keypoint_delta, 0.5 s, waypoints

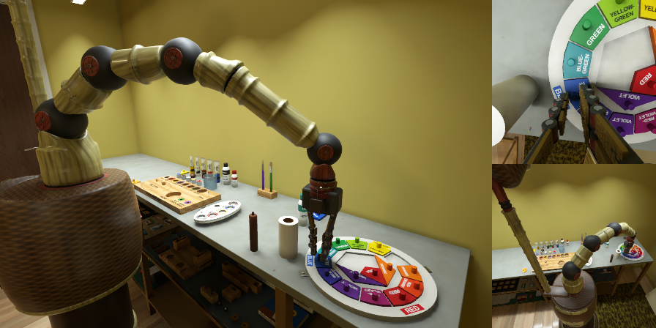R 188 394 580, 0 100 0, 83 0 -55, 18. Base. Camera 446, -1 25 97, 100 3 0

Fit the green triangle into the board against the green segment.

R492402517495500501505500500 B500500500
